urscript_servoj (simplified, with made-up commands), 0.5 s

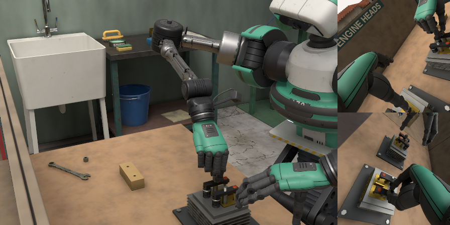R joints 119 47 -112 121 94 -40 5, 433 -24 916, 0 0 -100, 40 92 0, 3, tips 15 32 124, 16 57 126, 6 44 67, -9 40 60, -21 40 54. L joints 28 35 3 119 73 -81 -25, 503 189 965, 24 -26 -94, -57 75 -35, 96, tips 15 12 123, 21 -106 124, 4 -106 125, -13 -107 122, -28 -104 102. Torso joints 205. Base. Camera 1060 577 1441, -58 -72 -38, -78 63 -2
right: servoj([2.0750, 0.8278, -1.9496, 2.1072, 1.6492, -0.7068, 0.0863])
right: rq_move(246)
right: set_thumb([0.015, 0.032, 0.124])
right: set_index([0.016, 0.057, 0.126])
right: set_middle([0.006, 0.044, 0.067])
right: set_ring([-0.009, 0.040, 0.060])
right: set_little([-0.021, 0.040, 0.054])
left: servoj([0.4947, 0.6158, 0.0518, 2.0843, 1.2670, -1.4081, -0.4334])
left: rq_move(0)
left: set_thumb([0.015, 0.012, 0.123])
left: set_index([0.021, -0.106, 0.124])
left: set_middle([0.004, -0.106, 0.125])
left: set_ring([-0.013, -0.107, 0.122])
left: set_little([-0.028, -0.104, 0.102])
set_torso([0.205])
set_base([0.000, 0.000, 0.0000])

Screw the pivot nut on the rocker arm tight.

right: servoj([1.9900, 0.6898, -1.8286, 2.2705, 0.9965, -1.2651, 1.4950])
right: rq_move(255)
right: set_thumb([0.016, 0.042, 0.121])
right: set_index([0.018, 0.044, 0.121])
right: set_middle([0.006, 0.044, 0.063])
right: set_ring([-0.010, 0.042, 0.056])
right: set_little([-0.021, 0.041, 0.052])
left: servoj([0.4922, 0.6162, 0.0518, 2.0839, 1.2667, -1.4064, -0.4352])
set_base([0.000, 0.000, -0.0005])
